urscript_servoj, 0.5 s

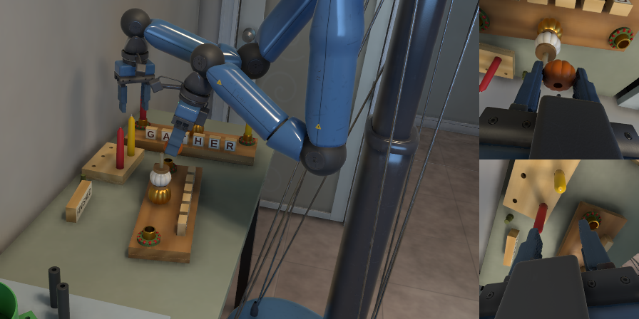R joints -20 26 86 0 -111 70, 549 -45 202, 0 0 -100, -77 -64 0, 52. L joints -17 -13 133 -7 -105 -159, 379 150 207, 27 4 -96, -12 99 0, 43. Torso joints 792. Base. Camera 61 1308 803, 12 -88 -46, -98 -19 11
servoj([-0.3478, 0.4479, 1.4932, 0.0007, -1.9430, 1.2230]) # right
rq_move(115) # right
servoj([-0.2990, -0.2256, 2.3226, -0.1193, -1.8387, -2.7716]) # left
rq_move(139) # left
set_torso([0.792])
set_base([0.000, 0.000, 0.0000])

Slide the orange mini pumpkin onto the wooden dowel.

servoj([-0.3469, 0.4486, 1.4909, 0.0012, -1.9416, 1.2223]) # right
servoj([-0.3132, -0.1938, 2.2944, -0.1193, -1.8448, -2.7592]) # left
rq_move(155) # left
set_base([0.000, 0.000, -0.0003])
